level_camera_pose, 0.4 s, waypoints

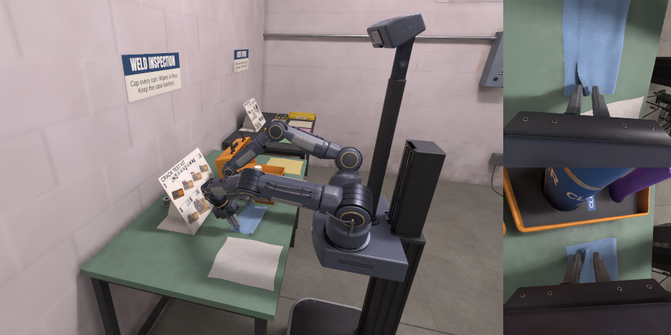R 11 772 1296, 49 87 2, 84 -47 -27, 20. L -55 771 1096, 49 87 2, 84 -47 -27, 16. Base. Camera 804, 1 40 92, 100 -2 0
R503693574549587502584453473020 L486693524549587502584453473016 B500500500

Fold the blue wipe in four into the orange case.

R502685574549587502584453473040 L486685524549587502584453473040
